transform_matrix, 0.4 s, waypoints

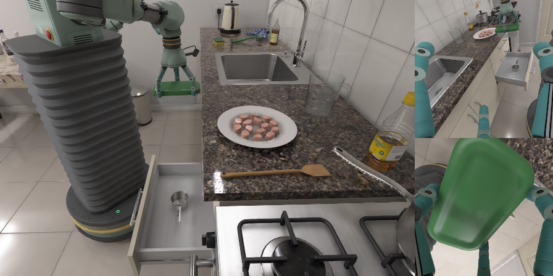R 156 -513 1013, 2 -3 -100, -68 -73 1, 124, tips 0 -72 147, 59 34 147, -60 35 147. L 477 32 1153, -26 -95 -16, -95 21 24, 142, tips 0 82 147, 71 -41 147, -71 -41 147. Camera -366 -1159 1377, 59 56 -58, 69 -73 0
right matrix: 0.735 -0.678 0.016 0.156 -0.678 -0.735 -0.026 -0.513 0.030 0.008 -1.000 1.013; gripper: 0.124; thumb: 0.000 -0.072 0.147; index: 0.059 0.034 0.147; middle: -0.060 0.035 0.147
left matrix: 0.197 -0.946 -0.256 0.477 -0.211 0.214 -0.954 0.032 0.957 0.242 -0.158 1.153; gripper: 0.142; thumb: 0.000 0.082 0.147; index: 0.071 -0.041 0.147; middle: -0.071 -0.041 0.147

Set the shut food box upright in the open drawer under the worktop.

right matrix: 0.735 -0.678 0.013 0.134 -0.678 -0.735 -0.020 -0.504 0.023 0.006 -1.000 0.907; gripper: 0.109; thumb: 0.000 -0.059 0.149; index: 0.043 0.023 0.149; middle: -0.045 0.024 0.149
left matrix: 0.197 -0.946 -0.256 0.478 -0.211 0.214 -0.954 0.031 0.957 0.242 -0.158 1.153
